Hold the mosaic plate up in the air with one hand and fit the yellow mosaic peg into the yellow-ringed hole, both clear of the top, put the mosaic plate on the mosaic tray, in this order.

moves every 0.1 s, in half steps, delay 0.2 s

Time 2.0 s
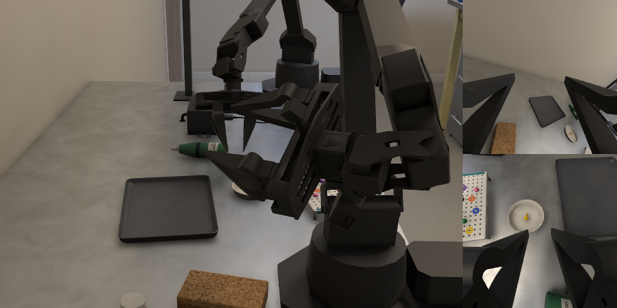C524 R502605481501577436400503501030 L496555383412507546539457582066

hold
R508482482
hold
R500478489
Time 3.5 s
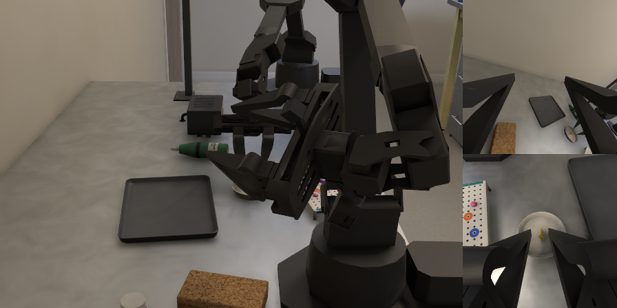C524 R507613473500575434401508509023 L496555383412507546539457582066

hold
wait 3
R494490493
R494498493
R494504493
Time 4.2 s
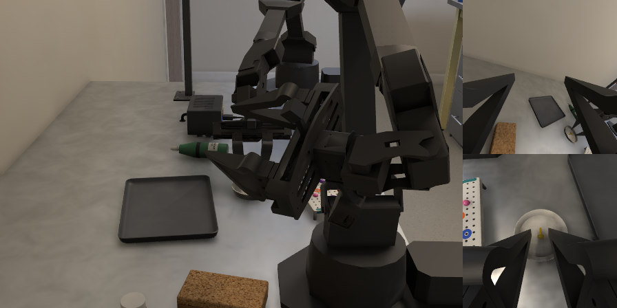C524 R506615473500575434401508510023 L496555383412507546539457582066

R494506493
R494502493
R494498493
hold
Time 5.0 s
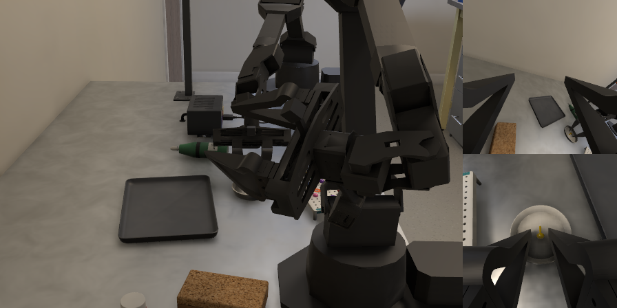C524 R506618472500574433401509510016 L496555383412507546539457582066

R495490496497500501500
hold
hold
hold
hold
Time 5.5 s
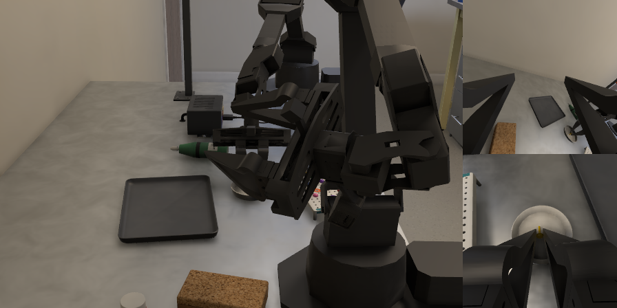C524 R506618472500574433401509510009 L496555383412507546539457582066

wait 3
R493450490492500503500 L493502510489504504500
R493412486489500504500 L487510525476510509500
R494388484488500503500 L475522550460522517500
R493368486487498505500 L465532574447536525500
R490354498489486519500 L462540590442548531500
R485352515493472536500 L464544596444556536500
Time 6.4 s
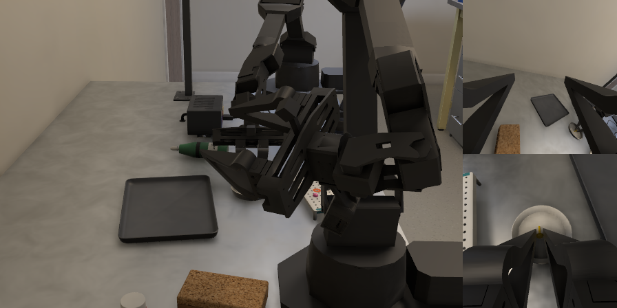C524 R506616472500575434401509510009 L494557387414509551547471583066

R477350536498450563500 L469544598449562541500
R471348555504432585500 L475546600453566542500
R465350568510418601500 L482548604454568545500
R461352577513410609500 L490550605454568549500
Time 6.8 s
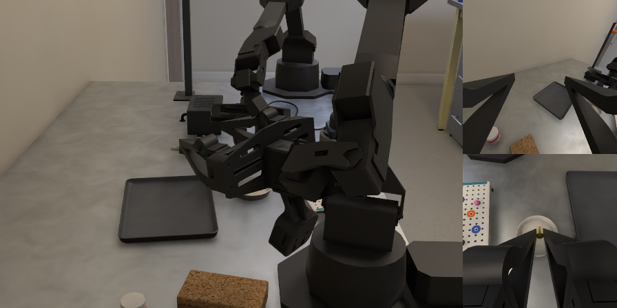C524 R504602477496577436403483486009 L488565403434513574575514564066

R459358582518408611500 L503554611455570556500
R458364584523408611500 L515558614456572564500
R458372584530410610500 L529562616459574567500
R458378584535410608500 L541564615462576571497
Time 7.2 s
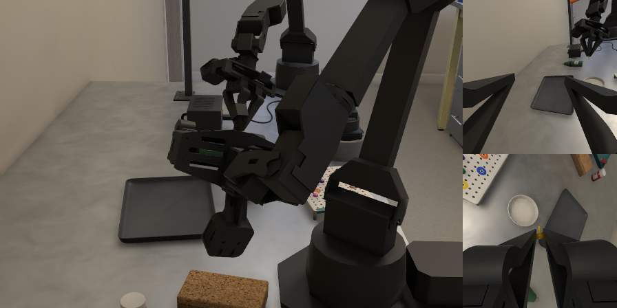C524 R500590487485579440439445443009 L487572418457518588583547531066

R457386586538414605500 L556566610468578571500
R459392582539420599500 L568568607475580570500
R466404570534436581500 L578566601480582568500
R475416555526454560500 L583564594486584566500
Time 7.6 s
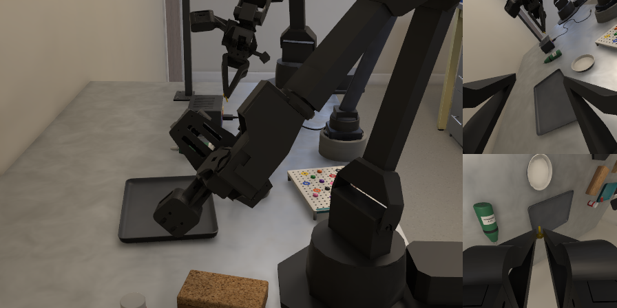C524 R493577501467578447520451415009 L495583437490528596554582481063

R484432536512474536500 L587560589491586564500
L590560588496588562500
L591556585503592563500
R498456510493498506500 L587550581507592562500
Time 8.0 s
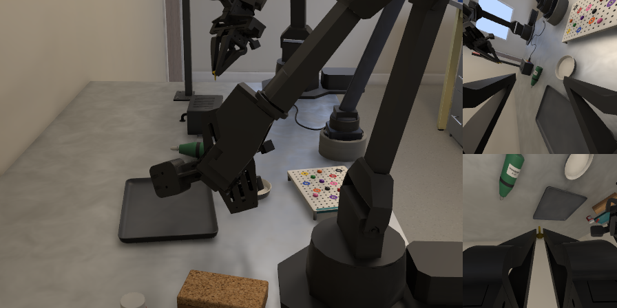C524 R490572507459576450547471416009 L506592450518535592513592462063

L583544574513590559500
L578542570515584555500
L564534557515570544500
L548526544512552532500
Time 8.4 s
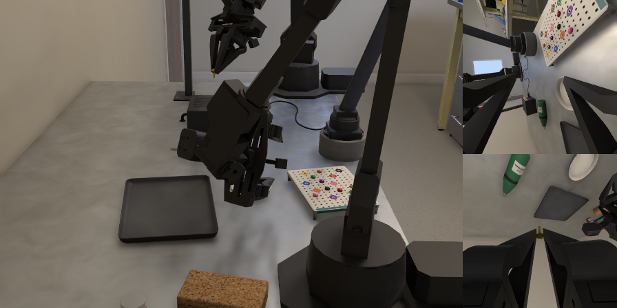C524 R490572507458576451548473417009 L521600462548543576465589471063

L527516528509532519500
hold
hold
hold
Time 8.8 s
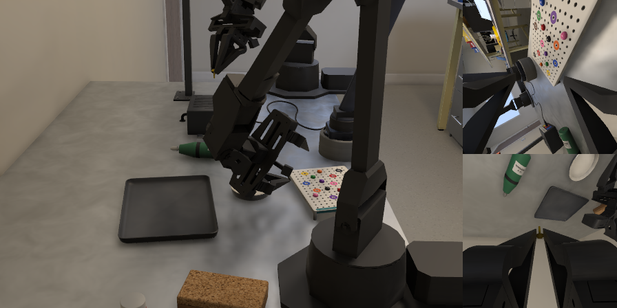C524 R490572507458576451548473417009 L529604468560548564445583489063

hold
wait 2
L500504504
L504510506501498503500
L508522506502496505500
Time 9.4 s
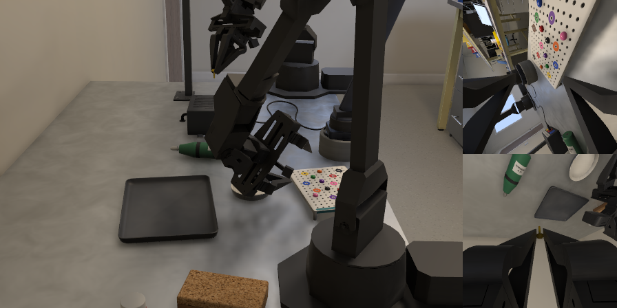C524 R490572507458576451548473417009 L529605468560548563444582490063

L514532504500496504500
L521534503500496504500
L524532504
L529524504499498502500
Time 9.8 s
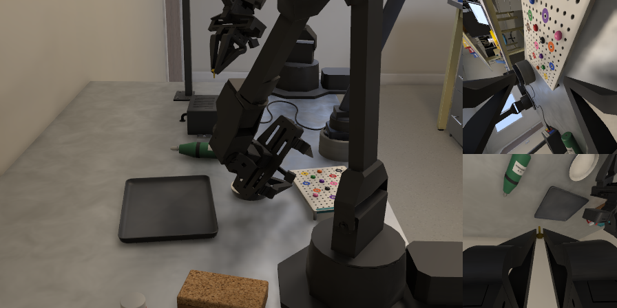C524 R490572507458576451548473417009 L530609469558550565442581490063

L531516503
L528510502
L523508502
hold
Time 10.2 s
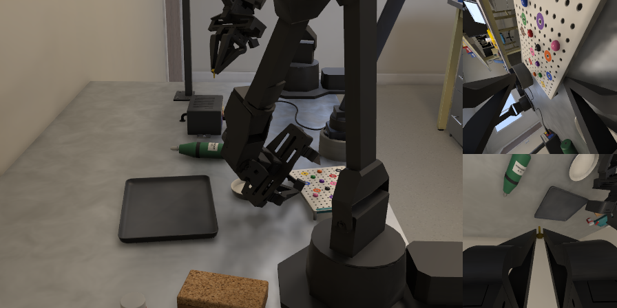C524 R490572507458576451548473417009 L534612470557550565441580490063

hold
L507502499
hold
hold
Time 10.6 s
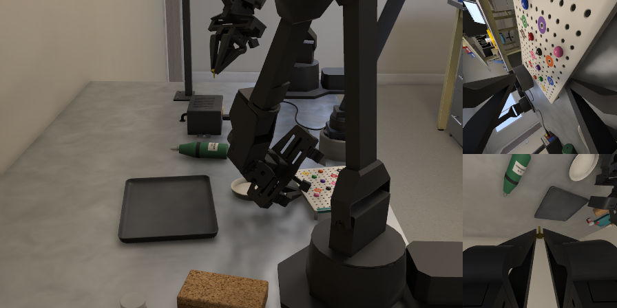C524 R490572507458576451548473417009 L536612470557551565441580489063

hold
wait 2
L509494500501500498487
L513488499502502496473
L513480499502502495500
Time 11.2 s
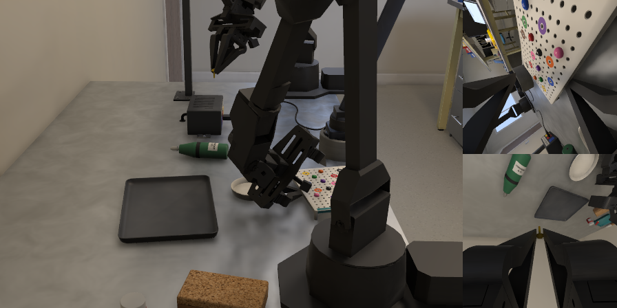C524 R490572507458576451548473417009 L536612470557551565441580489057

L510470502505502494474
L505462502507500494500
L503458503508500493479
L500458504508500493500
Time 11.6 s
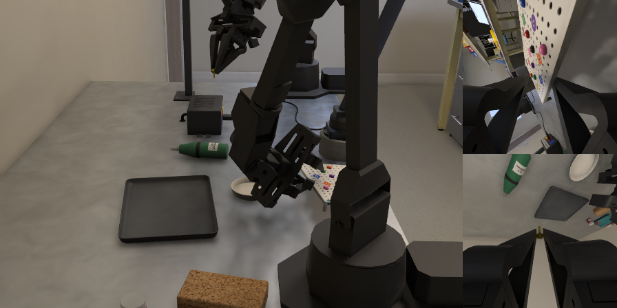C524 R490572507458576451548473417009 L538610470559548564445583489022

L500460504507500494487
L499466506508500497500
L497472507
hold
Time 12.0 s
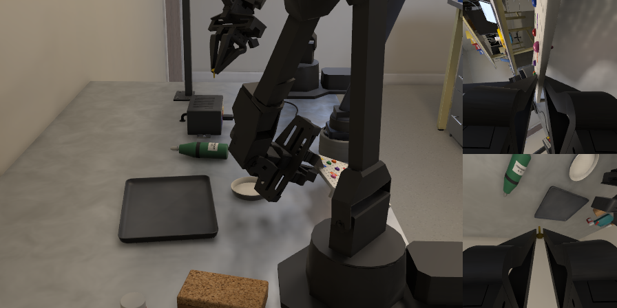C524 R490572507458576451548473417009 L539606470562544565450586490006

hold
hold
hold
L493480506
L492470507
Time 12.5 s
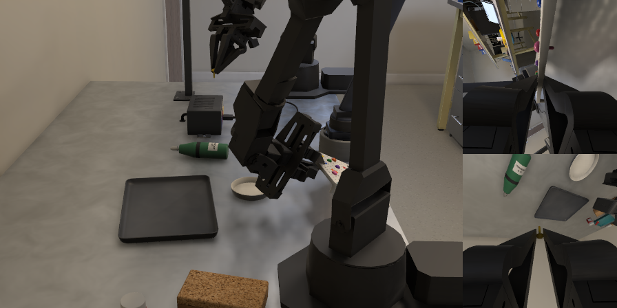C524 R490572507458576451548473417009 L539605470562543565450586491006

L489452510505498502500
L480438515506496501500
L459434523505490494500
L435436532502482486500
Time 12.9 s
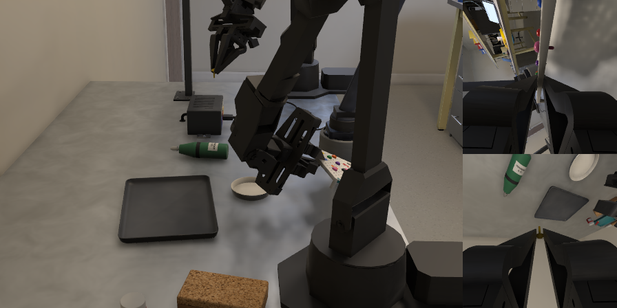C524 R490572507458576451548473417009 L539601470562543566451587490006

L409442542503476479500
L389448551503474475500
L377458554502474470500
R498458504 L372466556501476468500
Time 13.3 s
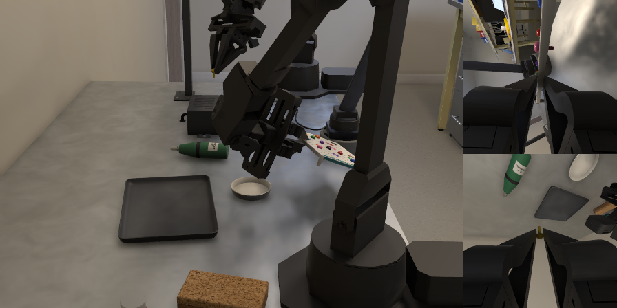C524 R490572507458576451548473417009 L528593475559537572462591484006

R498474499491502505500 L367474557503480469500
R498494495489504504500 L366480554503484469500
R500516491489504504500 L370484551504486471500
R502532490 L378488548503490473500
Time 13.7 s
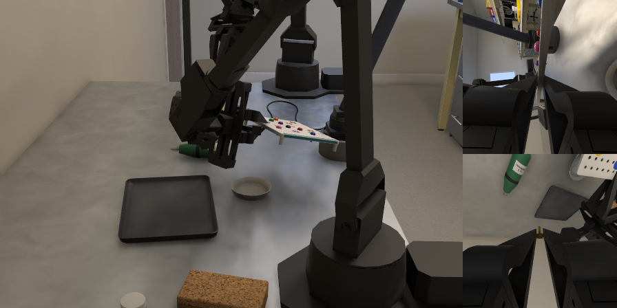C524 R489573507457576451547472416009 L508590483556527578481596480006

R502536490496500505500 L401488541505492480500
R501528492 L424490532504496486500
R502514495 L453490523
hold
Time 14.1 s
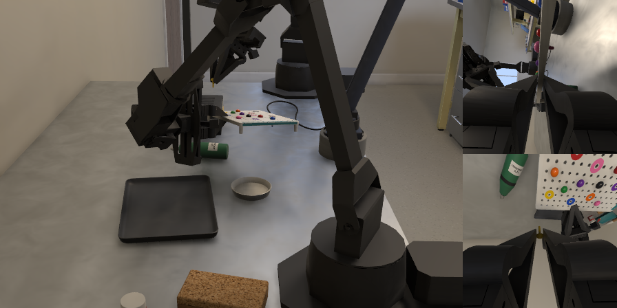C524 R489579506455574449546470416009 L493589490556520581495598479006

hold
hold
L492486503
hold
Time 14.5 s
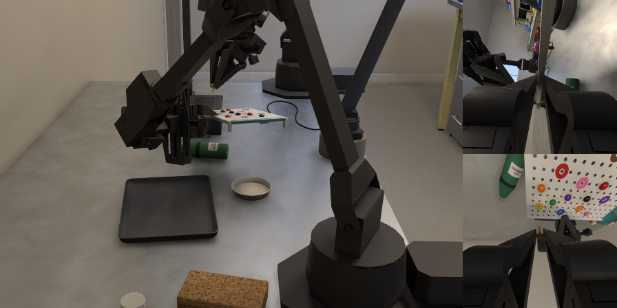C524 R489580506455574449546471416009 L490590491556519581497598479006

hold
R504500495496500498500
R505508494
R506518492
R506524492496498498500
R506522492
R503514493
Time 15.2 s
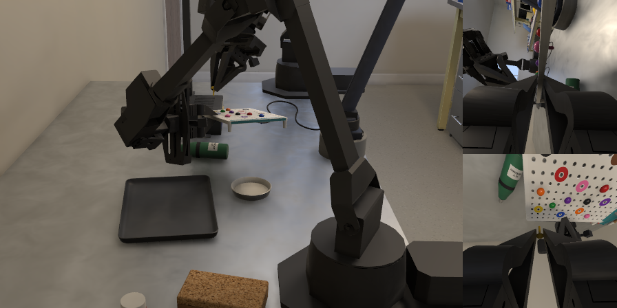C524 R489583506456574449545469416009 L490590491556519581497598479006

R502506495
R502498496
hold
hold
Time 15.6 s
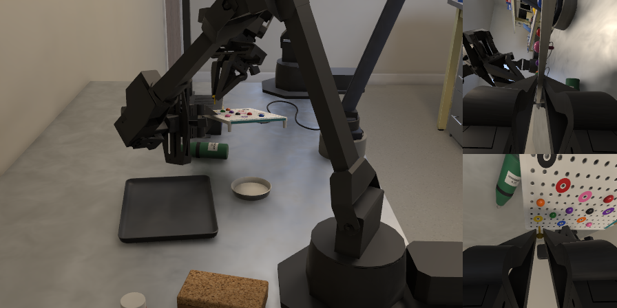C524 R490585505456574449546469417009 L490590491556519581497598479006

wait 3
R497500497
R494506495
hold
R495502498
hold
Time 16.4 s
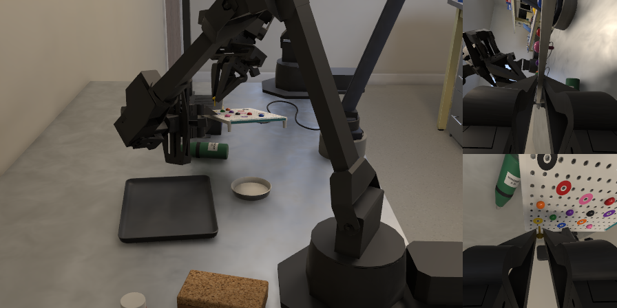C524 R490587504457574448546469417009 L490590491556519581497598479006

R496494500
hold
hold
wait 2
R496496500
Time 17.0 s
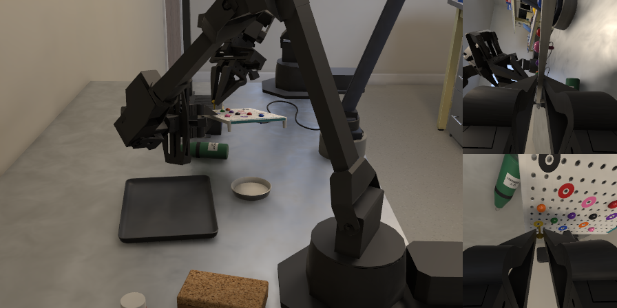C524 R489587504457574448546469417009 L490589491556519581496598479006

R496500498
R499502497
R502502496
hold
hold
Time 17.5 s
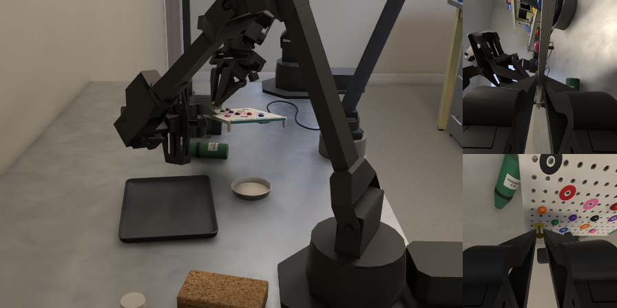C524 R489589504456574449546469417009 L490589491556519581496598479006

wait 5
R502496495
R502500495
R503502493
R503502493
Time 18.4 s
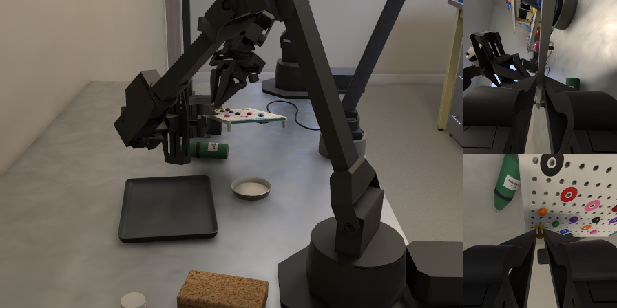C524 R489589504456574449546469417009 L490589491556519581497598479006

hold
R504498495
hold
hold
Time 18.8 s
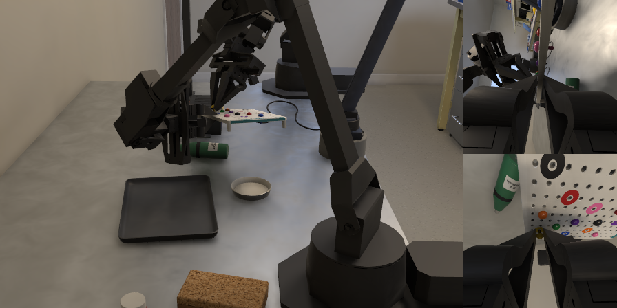C524 R489590504456574449546469417009 L490590491556519581497598479006

hold
R504496495
hold
hold
R504496495498498499510
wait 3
